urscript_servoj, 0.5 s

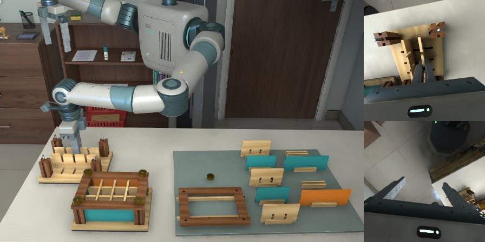R joints 118 54 -88 122 -63 102 -109, 453 -272 310, 0 0 -100, 0 100 0, 128. L joints 82 23 -85 84 -98 91 9, 670 100 38, 0 0 -100, -78 -62 0, 6. Torso joints 600. Base. Camera 1204 1005 801, -66 -53 -52, -63 77 1
servoj([2.0663, 0.9496, -1.5412, 2.1266, -1.0916, 1.7765, -1.9091]) # right
rq_move(0) # right
servoj([1.4230, 0.4024, -1.4813, 1.4671, -1.7115, 1.5898, 0.1574]) # left
rq_move(244) # left
set_torso([0.600])
set_base([0.000, 0.000, 0.0000])

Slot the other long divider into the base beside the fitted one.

servoj([1.4262, 0.4030, -1.4801, 1.4686, -1.7084, 1.5938, 0.1583]) # left
rq_move(218) # left
set_base([0.000, 0.000, -0.0002])
